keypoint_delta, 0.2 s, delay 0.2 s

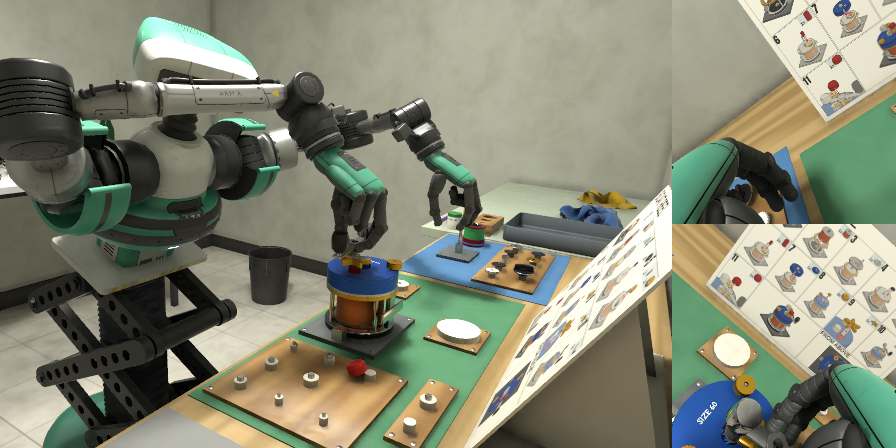R 40 205 704, -4 100 5, 90 6 -43, 13, tips 14 31 124, 24 59 126, 6 59 125, -10 43 56, -22 42 51. L 236 225 932, 0 100 0, -89 0 45, 29, tips 15 -24 124, 24 -69 125, 6 -69 125, -10 -40 66, -22 -40 59. Base. Camera 356, 1 25 97, 100 -5 0

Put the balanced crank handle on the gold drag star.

R501502501512500494488498505t503521493i497487495m500495498r500500500l500500500 L500500500496500501504500497t500501501i500500500m499500501r500500500l501500499 B500500500
